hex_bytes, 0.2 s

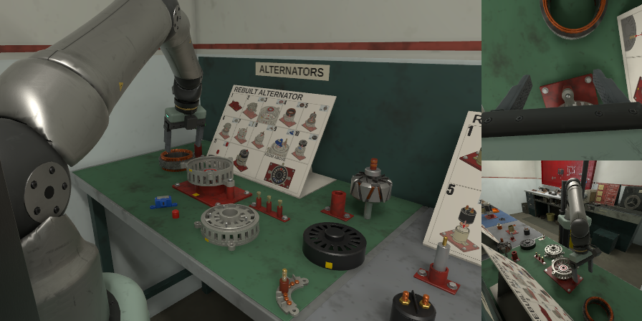R -177 289 996, -16 96 24, 83 0 56, 90. Base. Camera 404, 0 32 95, 100 1 0

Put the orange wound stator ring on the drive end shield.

A8178593E7FF9CD8072F3800800800
